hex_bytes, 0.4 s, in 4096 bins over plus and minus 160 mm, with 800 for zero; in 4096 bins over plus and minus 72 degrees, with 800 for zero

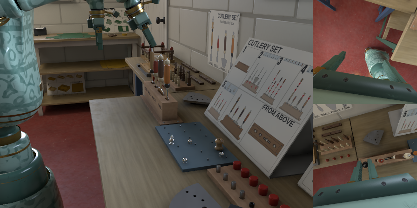R -18 173 1210, 44 89 10, 24 -1 -97, 17. L -260 212 1430, 0 100 0, 24 0 -97, 110. Base. Camera 402, 0 33 94, 100 1 0

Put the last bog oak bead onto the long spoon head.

7B77F788E800800800FFF800800800800800800000800800800
